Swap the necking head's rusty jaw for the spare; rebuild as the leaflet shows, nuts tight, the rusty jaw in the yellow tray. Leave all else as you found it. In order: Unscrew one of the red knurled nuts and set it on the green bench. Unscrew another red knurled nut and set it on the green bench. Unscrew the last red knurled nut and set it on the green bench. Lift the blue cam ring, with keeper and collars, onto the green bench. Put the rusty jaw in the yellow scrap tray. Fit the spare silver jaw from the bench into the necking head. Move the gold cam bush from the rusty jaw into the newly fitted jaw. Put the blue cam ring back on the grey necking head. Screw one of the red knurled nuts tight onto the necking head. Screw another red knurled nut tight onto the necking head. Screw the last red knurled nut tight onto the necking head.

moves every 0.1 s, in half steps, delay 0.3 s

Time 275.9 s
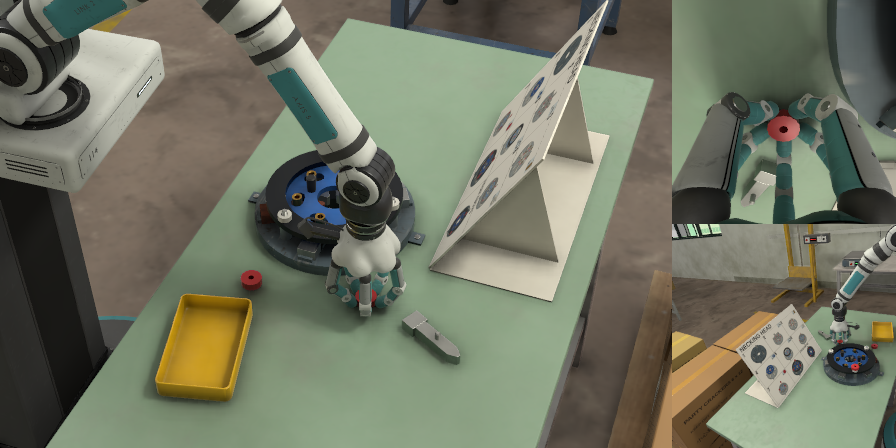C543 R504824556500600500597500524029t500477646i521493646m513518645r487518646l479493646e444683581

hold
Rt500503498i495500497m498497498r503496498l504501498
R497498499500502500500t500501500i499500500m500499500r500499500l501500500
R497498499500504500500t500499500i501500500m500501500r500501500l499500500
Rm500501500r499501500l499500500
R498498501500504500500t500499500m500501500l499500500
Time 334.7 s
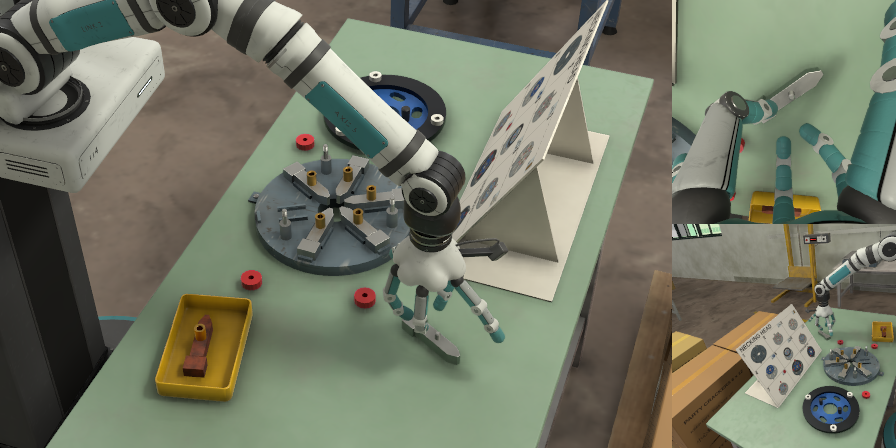C543 R526810535500600500421500439036t500475646i612464629m515522647r484521647l388464629e448693573

R504514499
R508530499502498499500
R507542502
R504544501500498500500
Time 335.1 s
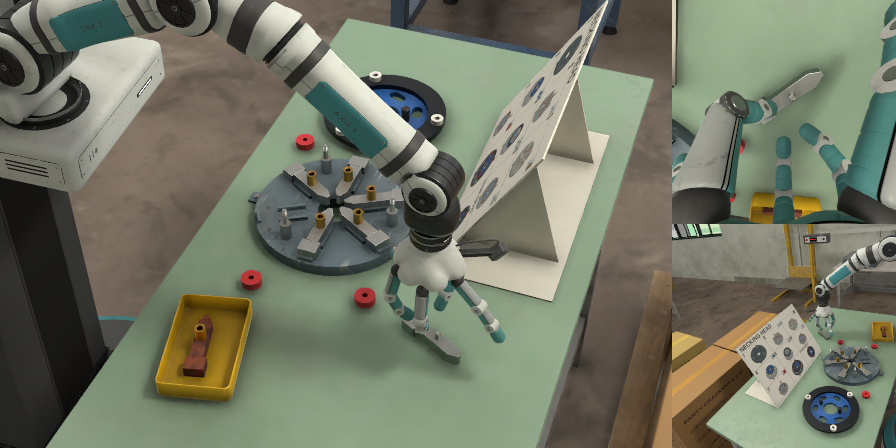C543 R526810535500600500421500439036t500475646i612464629m515522647r484521647l388464629e448694573

R500536500
R498526501
R497512499
hold
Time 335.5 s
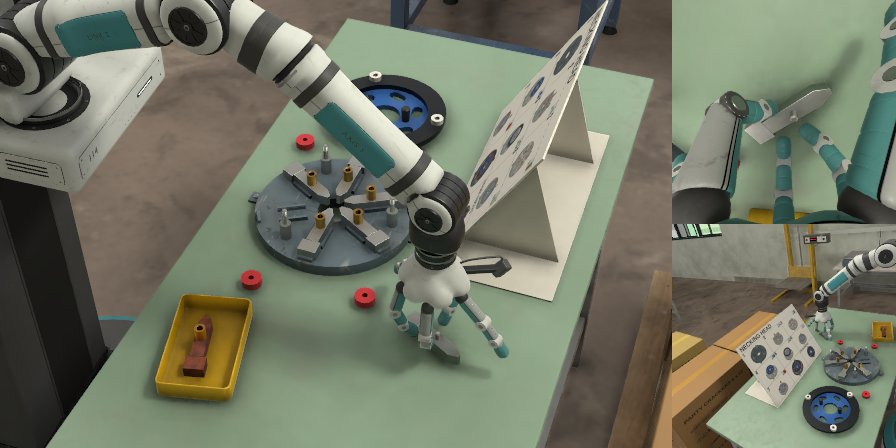C543 R528820535500600500422500437036t500475646i612464629m515522647r484521647l388464629e451700572

hold
R498498501
hold
hold
hold
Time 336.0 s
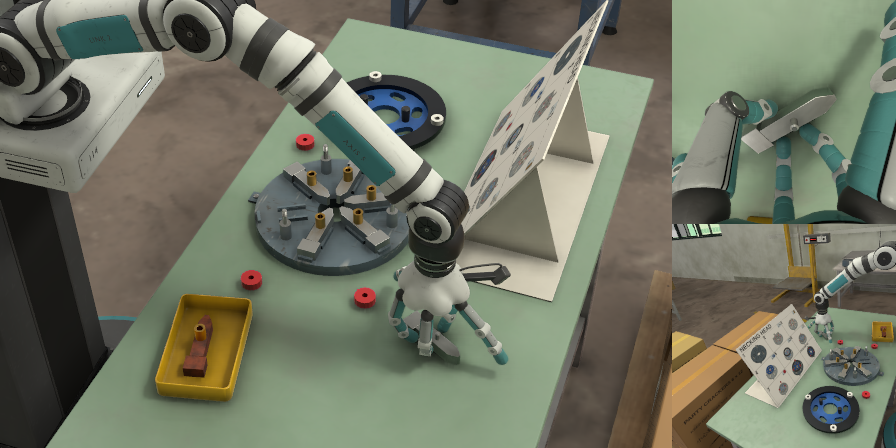C543 R528823535500600500422500437036t500475646i612464629m515522647r484521647l388464629e452702572

R497496499
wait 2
R498498501
hold
Rt500511500m495493500r505493500
Rm492488495r509489495
Rm491488494r509488494
Rt500505500m490487492r510487492
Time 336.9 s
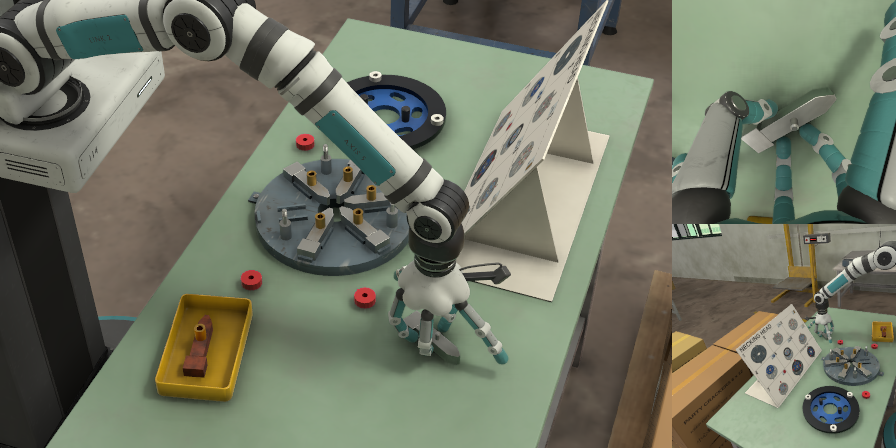C543 R528823535500600500422500437036t500475646i612464629m515522647r484521647l388464629e452702572

Rt500509498m491486490r509486490
Rt500513496m491485490r509485490
Rt500518491m492485489r508485489
Rt500522487m493484489r507485489
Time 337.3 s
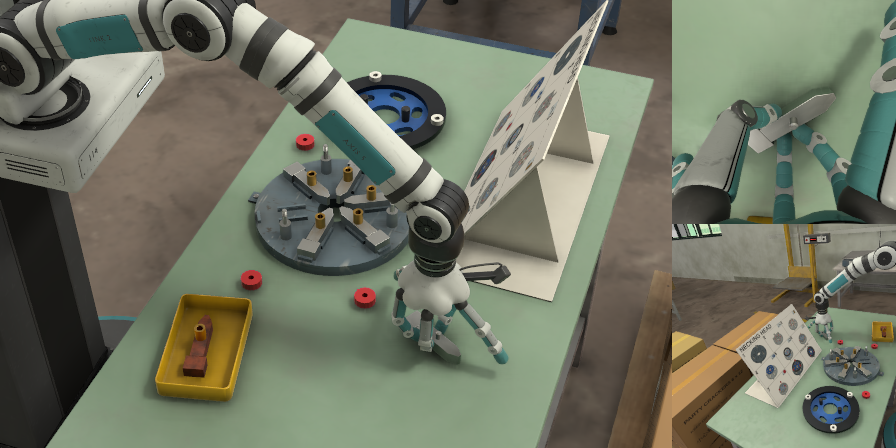C543 R528823535500600500422500437020t500482648i612464629m510515645r490515645l388464629e452702572

Rt500524484m494484489
Rt500525482
hold
hold
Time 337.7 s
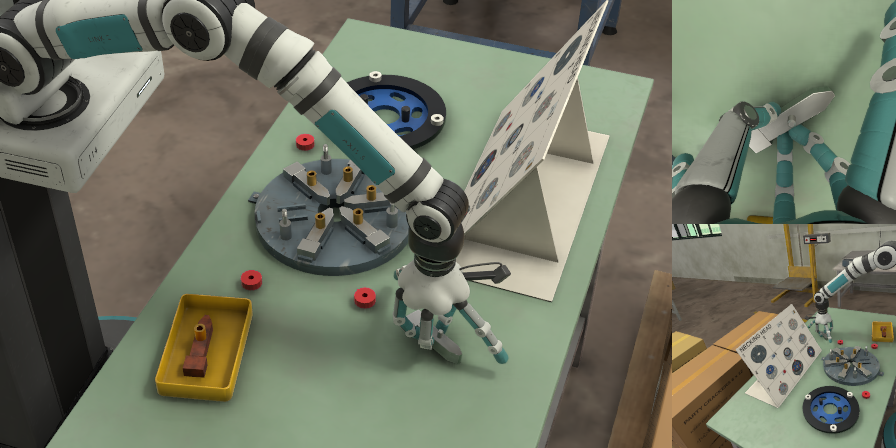C543 R528822535500600500422500437016t500481650i612464629m507512643r493512643l388464629e452702572

hold
R498478501500496500500
R498454501500490500500
R498430501499482498500
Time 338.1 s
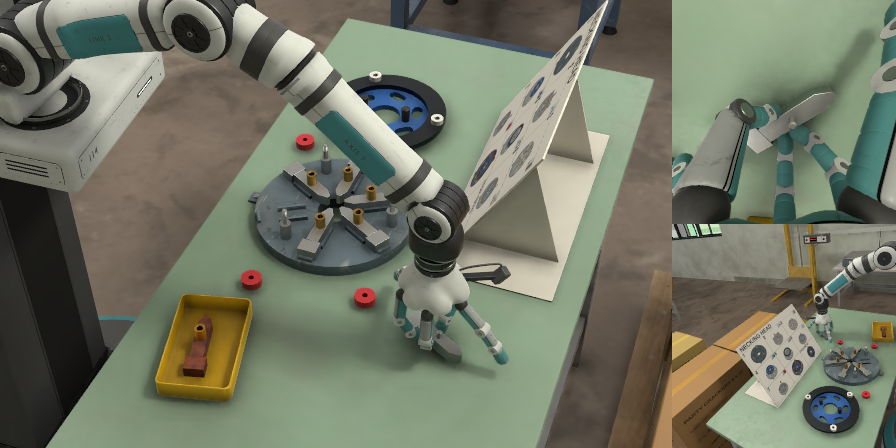C543 R528823535500600500422500437015t500481648i612464629m507512643r493512643l388464629e452702572

R495414504500474500500
R482408517500472500500
R470414536500474500500
R452440557500474500500
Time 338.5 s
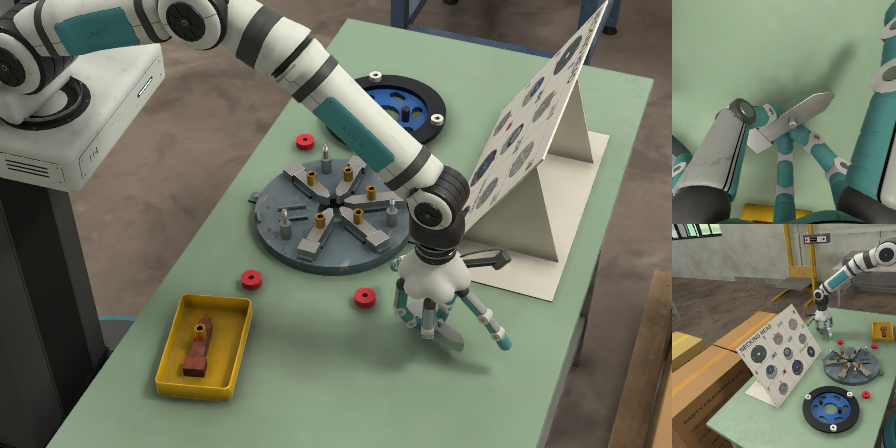C543 R528815535500600500427500432015t500481648i612464629m507512643r493512643l388464629e450697573

R440468571500472500500
R436488579501472502500
R434494580501474502500
R434496580500474500500
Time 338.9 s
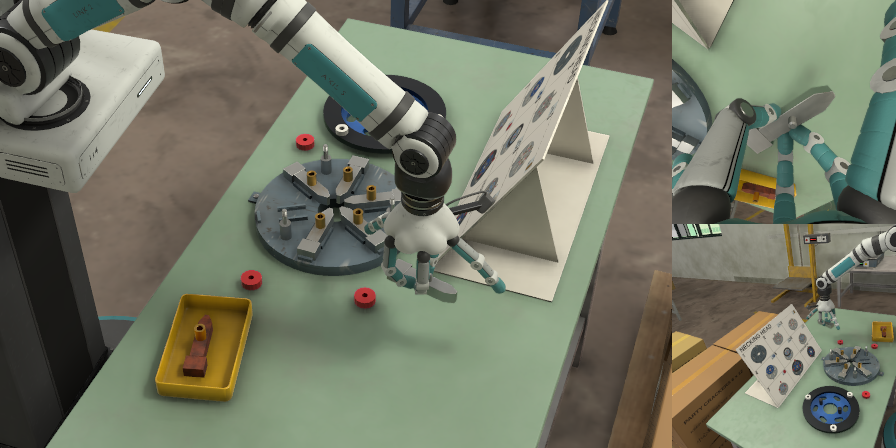C543 R522798543501600500443500418015t500481648i612464629m507512643r493512643l388464629e442681579

R434496580502472499500
R434496580503472501500
R434496580501474502500
R434496578500474500500
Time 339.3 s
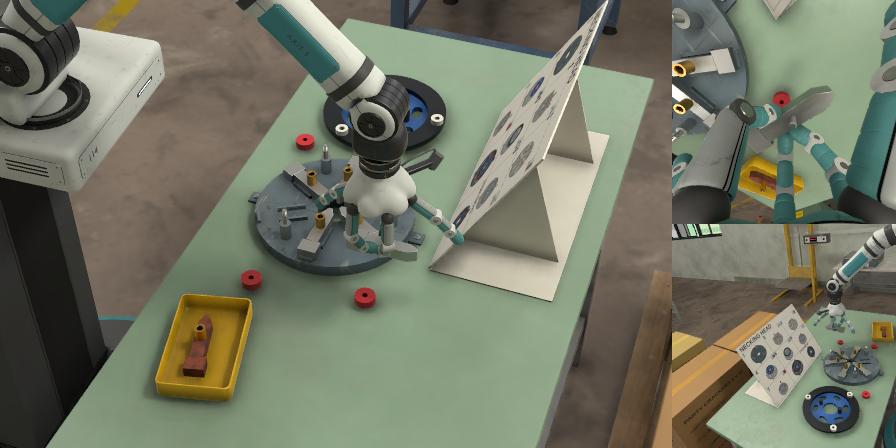C543 R509797558500600499459500409015t500481648i612464629m507512643r493512643l388464629e433669588

R434498578500474500500
R434498578501472502500
R434496580503472501500
R434496580503474501500
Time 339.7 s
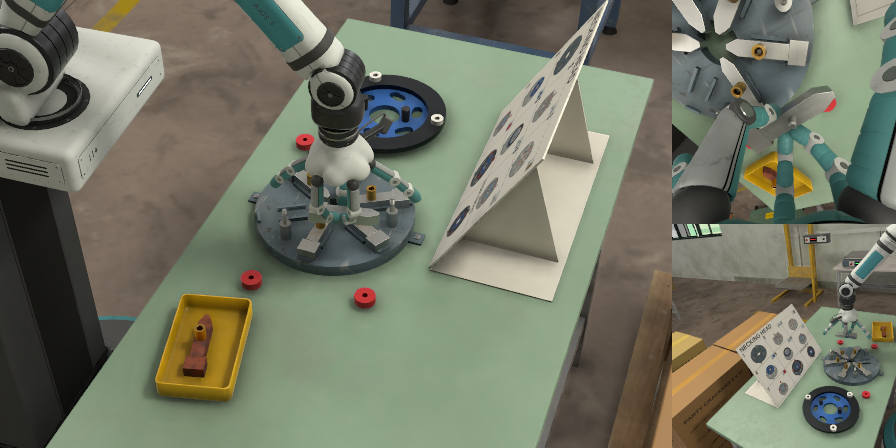C543 R493797579501600499482499402015t500481648i612464629m507512643r493512643l388464629e424661597

R438504572500476500500
R459534546500482500500
R483560519503490501500
R497562503503496501500
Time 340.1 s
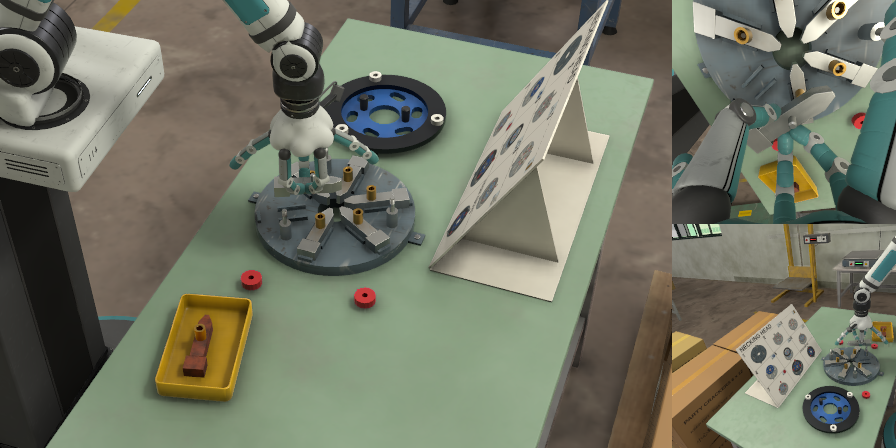C543 R479797597500600500503500400015t500481648i612464629m507512643r493512643l388464629e414655604

R499546498
R497520499
R497502499
hold
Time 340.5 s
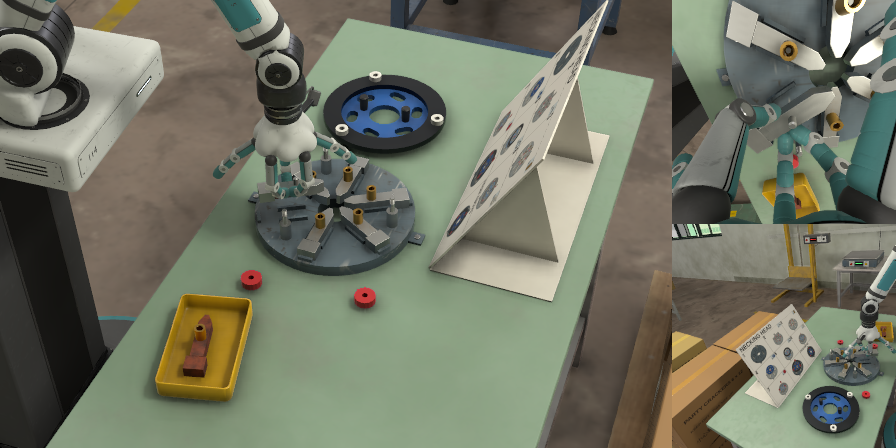C543 R474808603500600500513500401015t500481648i612464629m507512643r493512643l388464629e420658606

hold
hold
R497506497
R499516496
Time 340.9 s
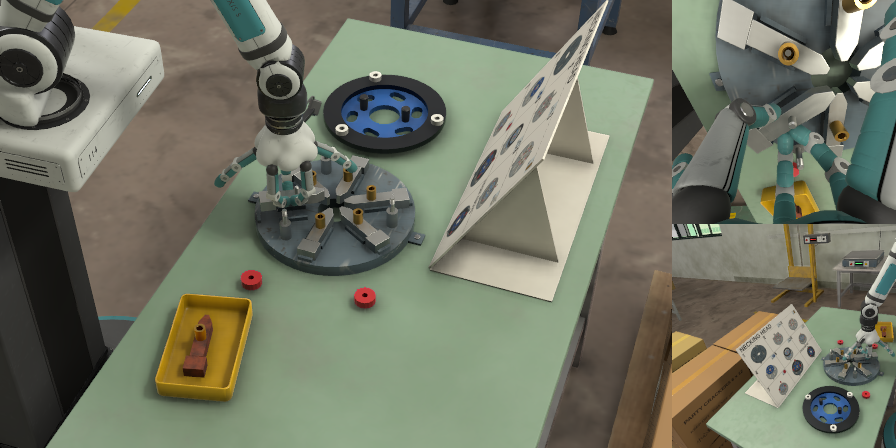C543 R474811603500600500513500401015t500481648i612464629m507512643r493512643l388464629e423660606

R499520498
R497520499
R497514499
R497508499
